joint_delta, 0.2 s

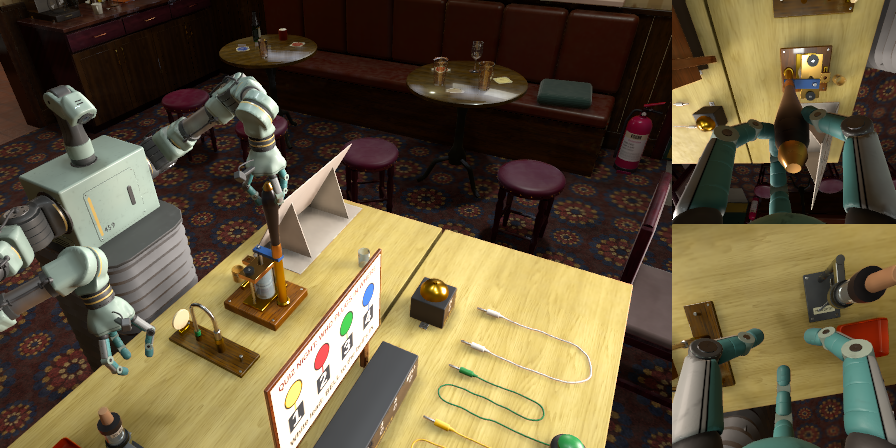R joints 95 61 -80 126 -138 117 -25, 466 -300 209, 32 -6 -94, -62 -77 -16, 53, tips 0 -34 146, 30 17 147, -30 17 146. L joints 128 19 -109 68 -99 122 -150, 550 135 394, 3 1 -100, -89 -46 -3, 30, tips 0 31 147, 5 -16 141, -12 -18 142. Torso joints 317. Base. Camera 1240 -676 1085, -43 68 -59, 86 51 -3

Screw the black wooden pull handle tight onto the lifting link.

R500500500500500500500501t500500500i500500500m500500500 L501501498500502505496485t500469485i489520488m518522486 B500500500
